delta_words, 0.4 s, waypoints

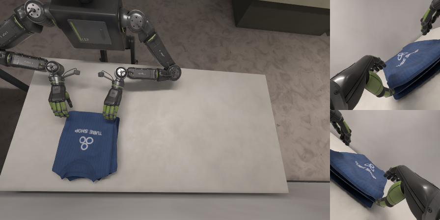R -440 837 255, 12 81 -57, 15 -58 -80, 70, tips 15 4 124, 21 90 126, 4 89 125, -13 90 122, -28 91 108. L -221 834 246, -12 82 -56, 20 58 79, 70, tips 15 -4 124, 21 -89 125, 4 -90 125, -12 -89 122, -27 -92 108. Base. Camera 1740, 9 95 31, 100 -10 0

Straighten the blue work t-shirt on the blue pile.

R left 7 up 43 near 16 tipaway 10 tipleft 2 open 1t500500500i500500499m499500501r500500500l500501500 L right 10 up 43 near 16 tipaway 10 tipright 2 open 1t500500501i500499500m500500500r500499500l500500500 B500500500
